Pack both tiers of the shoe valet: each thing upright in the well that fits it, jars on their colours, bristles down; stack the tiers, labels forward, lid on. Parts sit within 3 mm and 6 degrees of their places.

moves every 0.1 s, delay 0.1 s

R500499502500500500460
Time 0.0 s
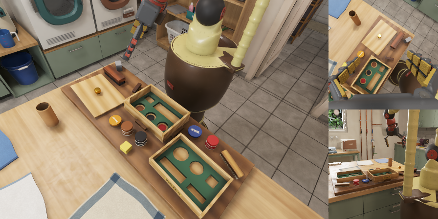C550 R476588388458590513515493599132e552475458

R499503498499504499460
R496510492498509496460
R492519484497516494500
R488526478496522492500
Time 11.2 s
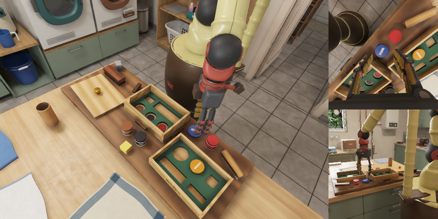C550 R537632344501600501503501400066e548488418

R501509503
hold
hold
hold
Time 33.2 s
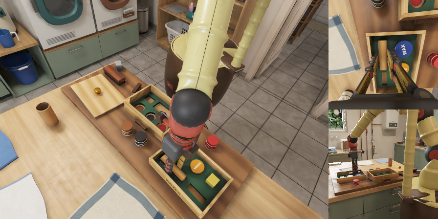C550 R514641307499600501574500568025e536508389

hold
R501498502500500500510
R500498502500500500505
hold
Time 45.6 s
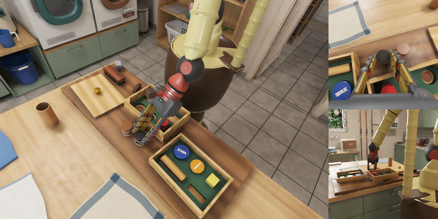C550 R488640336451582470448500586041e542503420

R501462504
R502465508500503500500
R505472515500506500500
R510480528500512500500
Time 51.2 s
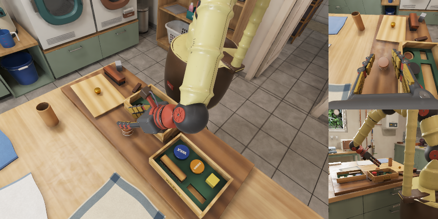C550 R476630344439564546559499580053e538516390

hold
hold
R501508500
R501518500
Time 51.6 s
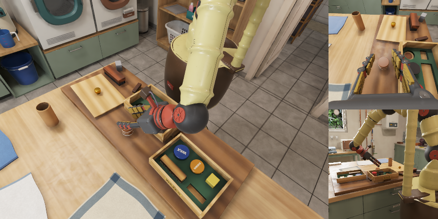C550 R476630344439564545559500581053e538516390

R501523501
R500519501
R500514501
R500509501
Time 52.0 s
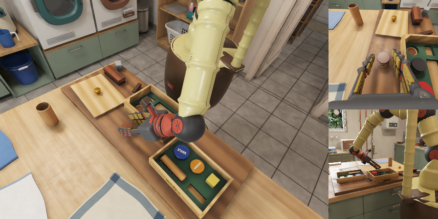C550 R476640343439564546559499581053e537521387

R501504502
hold
R500498501
R500498501500500500479
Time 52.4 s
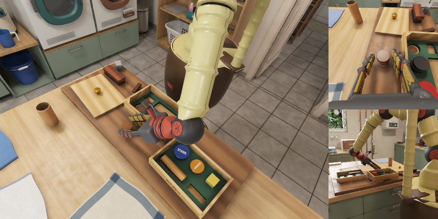C550 R476642343438564545559499581053e537523386

hold
hold
hold
hold
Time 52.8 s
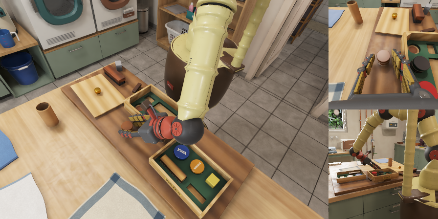C550 R476642343439564546559499581052e537523385

hold
hold
hold
hold
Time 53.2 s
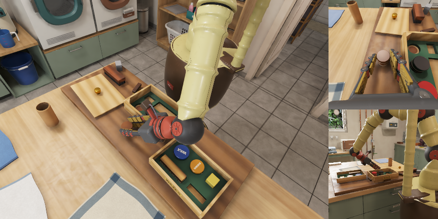C550 R476642343439564546559499581041e537523385

hold
R500486502
R500474502
R501463501
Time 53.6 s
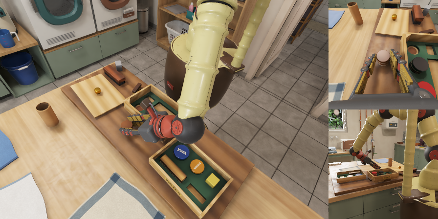C550 R476639343438564545559499581041e537522386

R502461503500499500500
R504464510500496500500
R506472519500491500500
R511481533500484501500
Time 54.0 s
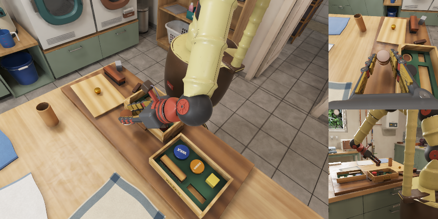C550 R477625346437565542555500583041e539513393

R517488544500479501500
R519495550500477500500
R518502547501479499500e515477546
R514511538501483499500e509489532
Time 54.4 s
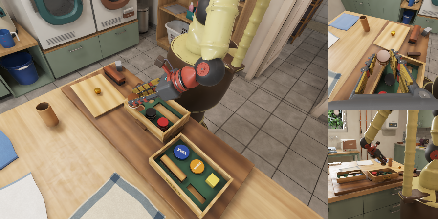C550 R483621363426564521528501596041e546499415

R510518527501488500500e505498517
R506524516501494500500e501507499
R503524506
R501521502500500499500
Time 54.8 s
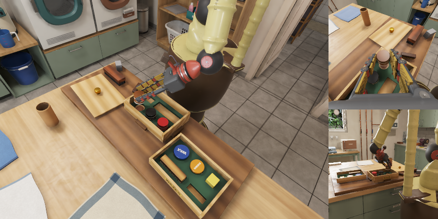C550 R486630373424564510513500599041e549497424

R500515501
R501506503
hold
hold
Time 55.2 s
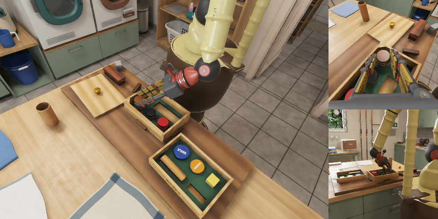C550 R486636373425565510513499599041e548501419

hold
hold
hold
R500500501
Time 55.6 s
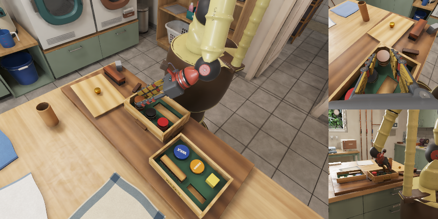C550 R486635373425565510513500599041e548500419

R500502501500499501500
R500504501
R500504501
R500504501
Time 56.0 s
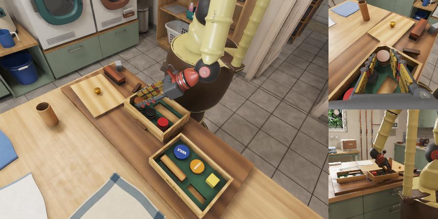C550 R486637373424564510512499599041e548502418

R500504501
R500504502
R500504502
R501503501
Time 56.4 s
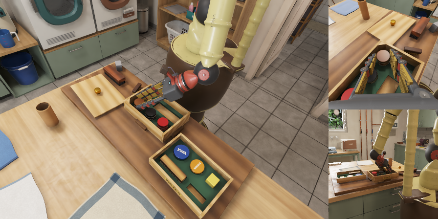C550 R486639373424564510512499599041e547503417

hold
hold
hold
R500499502500500500510
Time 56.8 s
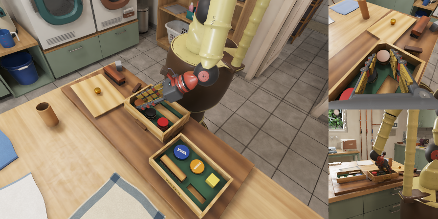C550 R486640373424564510512499599041e547504416

R500499502500500500505
hold
hold
hold
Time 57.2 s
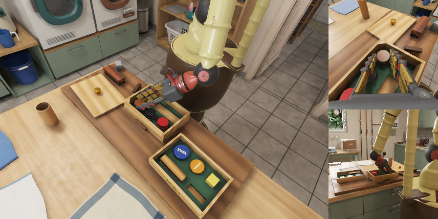C550 R486640373424564510512499599042e547504416

hold
R500495501
R501484501
R500473502499500499493
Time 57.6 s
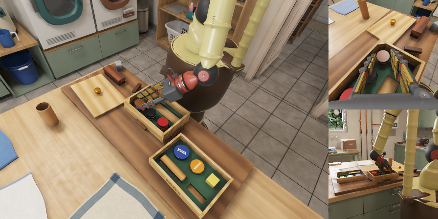C550 R486640373424564510512499599046e547504416

R499467505499501498500
R496468511499504497500
R489474524499511492500
R482482538497517488500
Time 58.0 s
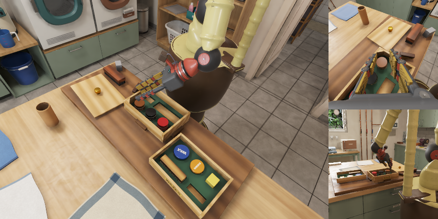C550 R485627376427567511515500599039e548496425

R477491548495522484500
R476496553493524483500
R476498554492525483500
R477498554491526484500
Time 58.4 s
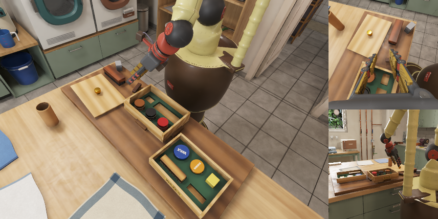C550 R475624395450583524545501589039e543488437

R477499553490526486500
R476499553488526487500
R476499553487526488500
R476499553486525489500
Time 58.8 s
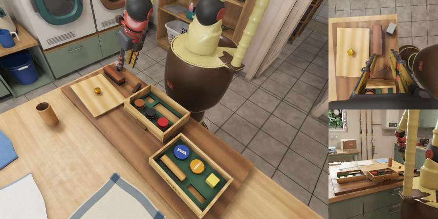C550 R465625416479595523574500567039e536484445

R477501550486524491500
R479505547486522493500
R483510538489518495500
R488515528492513497500
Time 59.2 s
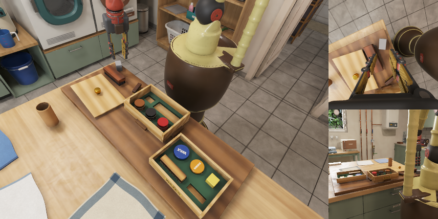C550 R455626435498600506592500539039e528483453

R493516515496507499500
R499513505
R502506500501501501500
R502501500
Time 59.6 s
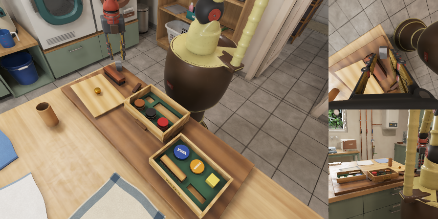C550 R452633441501600500595499531039e520485456

hold
hold
hold
hold
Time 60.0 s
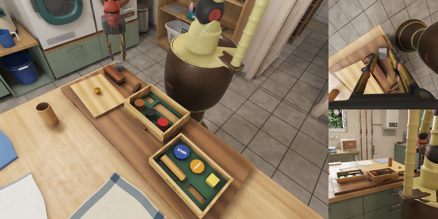C550 R452633441500600501595500530039e520486455

R501499499
hold
hold
hold
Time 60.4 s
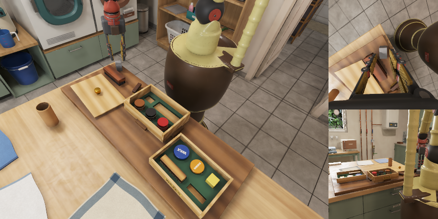C550 R452633440500600501595500530039e520486455

R501506501
R501513501
R501516500500500499500
R500513500
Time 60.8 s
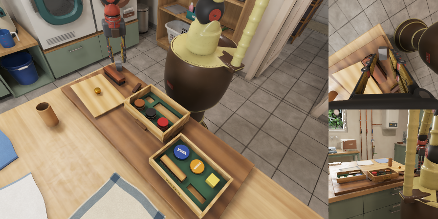C550 R452637440500600501595499530039e518487455

R500510500
R501506501
R501503501
hold
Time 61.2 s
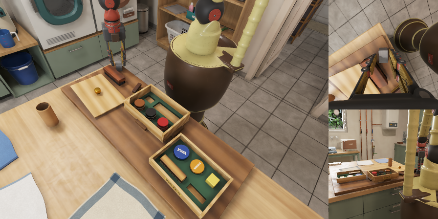C550 R452641440501600501595499530039e514489454

hold
R501498500500500500479
hold
hold
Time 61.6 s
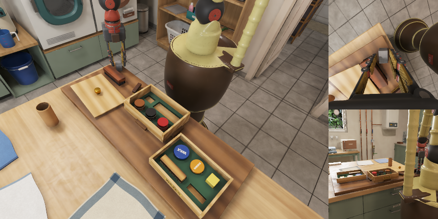C550 R452641440501600501595499530039e514489454

hold
hold
hold
hold
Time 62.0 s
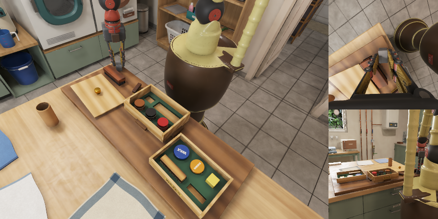C550 R452641440501600501595499530027e514489454

hold
hold
hold
R501487501
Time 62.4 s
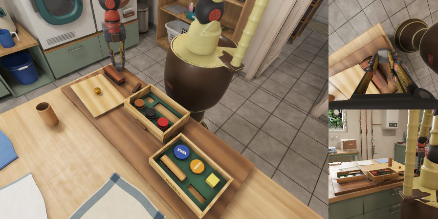C550 R452641440501600501595499530027e514489454

R501474501
R501463500
R503461499
R507466492500498500500
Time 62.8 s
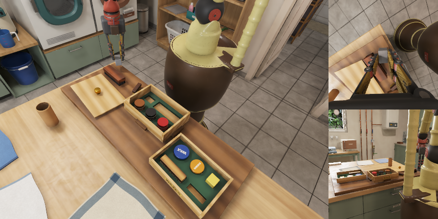C550 R452631440500600501595499530027e520486455

R513473483500496500500
R522483470500493500500
R528489460500491500500
R533495455500490499500
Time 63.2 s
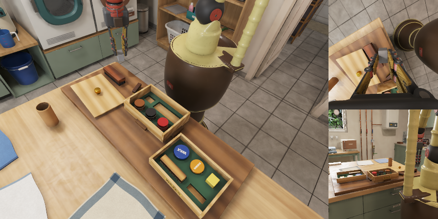C550 R458621431500600501593500537027e531481455

R533497454499489499500
R534499455498488499500
R533499455498488499500
R534499455499488499500
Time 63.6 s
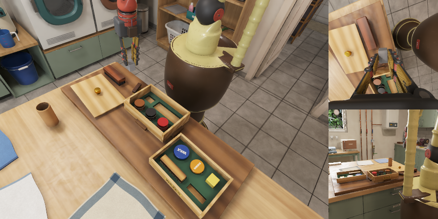C550 R472621413499600502586500551027e537480453

R534499455499488499500
R533501456498488499500
R531504458498489499500
R525511466499491499500
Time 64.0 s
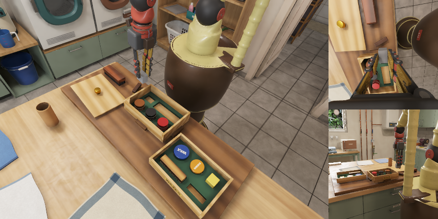C550 R486621394499600502576500565027e541480449

R519517475499493499500
R510523486
R504526496498498499500
R501523501e489512488
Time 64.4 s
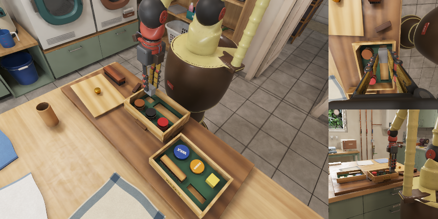C550 R493629385499600502571499571027e538482441

R501515502499500500500
R501507502
hold
hold
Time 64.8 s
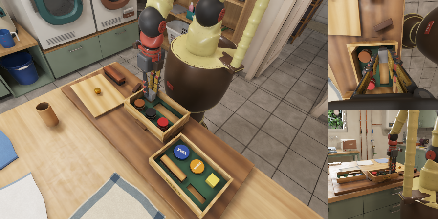C550 R493635385500600501570500571027e536486438

hold
hold
hold
hold
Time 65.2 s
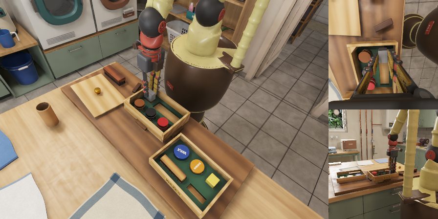C550 R493635385500600501570499571027e535486438

R500498502
hold
hold
hold
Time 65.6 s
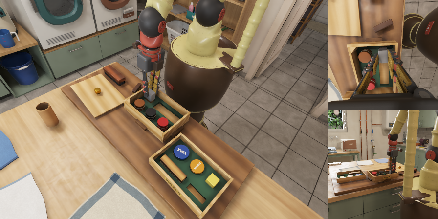C550 R493635385500600501570499571027e535486438

R501500501
R501502502
R500503502
R500504502
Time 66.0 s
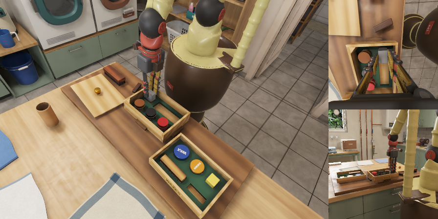C550 R493636385500600501570499571027e535486437

R500504501
R501504501
R500504501
R500504501
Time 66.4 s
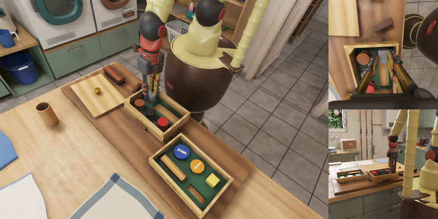C550 R493638385500600501570499571027e534487436

R500503501
hold
hold
R501499502500500500510
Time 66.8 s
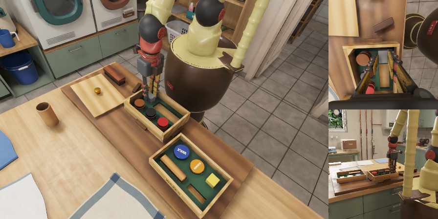C550 R493640385500600501570499571027e533487435

R501499502500500500505
hold
hold
hold
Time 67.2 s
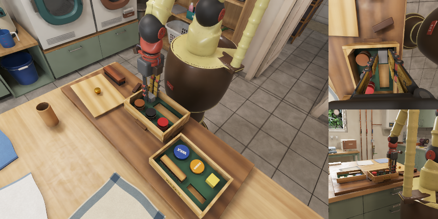C550 R493640386500600501570499571032e533487435

hold
R500496501
R500485501
R499474502500500500524
